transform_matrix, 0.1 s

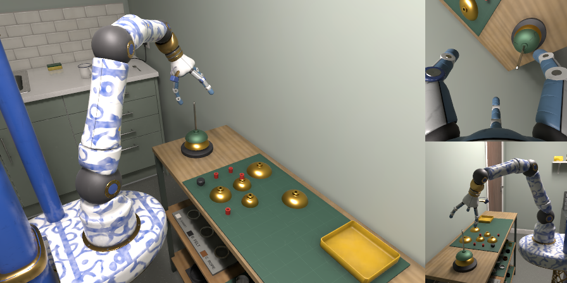R 523 245 287, 43 -16 -89, -10 97 -23, 139, tips 0 -78 146, 67 39 147, -67 39 147. Base. Camera -52 -680 706, 49 71 -51, 81 -58 -3
matrix: -0.896 -0.100 0.432 0.523 -0.186 0.969 -0.162 0.245 -0.403 -0.226 -0.887 0.287; gripper: 0.139; thumb: 0.000 -0.078 0.146; index: 0.067 0.039 0.147; middle: -0.067 0.039 0.147
base: 0.000 0.000 0.000

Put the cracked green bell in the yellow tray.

matrix: -0.861 -0.127 0.493 0.534 -0.235 0.958 -0.163 0.283 -0.452 -0.257 -0.854 0.268; index: 0.067 0.039 0.146; middle: -0.067 0.038 0.146
